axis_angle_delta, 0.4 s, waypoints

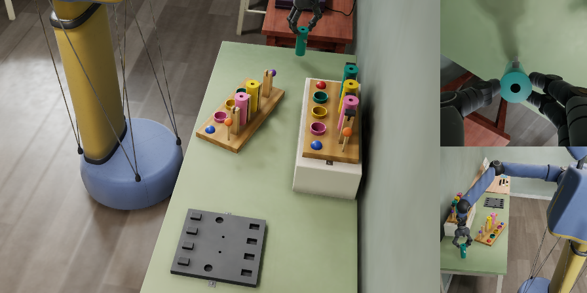R 801 203 169, 2 -1 -100, -79 -61 -1, 36, tips 0 -29 176, 15 31 178, -15 29 177. Base. Camera 999 -1730 1353, -20 68 -70, 96 28 1

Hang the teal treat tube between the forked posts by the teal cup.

position: -2.8 -11.6 9.0; rotation: 0.07 0.07 -1.00 17.6; gripper: 2.2; thumb: 0.0 2.6 -0.9; index: 0.0 -2.3 -0.7; middle: 0.0 -2.1 -0.6
